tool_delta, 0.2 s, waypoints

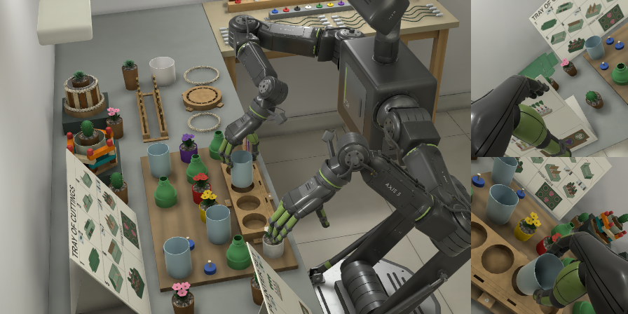R -27 1163 1578, 0 100 0, -94 0 -33, 57, tips 15 9 125, 23 81 125, 6 82 125, -10 41 58, -22 41 53. L 102 1019 1128, 0 100 0, 98 0 20, 96, tips 15 12 123, 21 -106 124, 4 -106 125, -13 -107 122, -28 -104 102. Base. Camera 1301, -2 59 81, 100 4 0

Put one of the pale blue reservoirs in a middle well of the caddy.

R499497505500500500486t500507500i500496500m500497500r500500500l501499501 L500500500500500500500
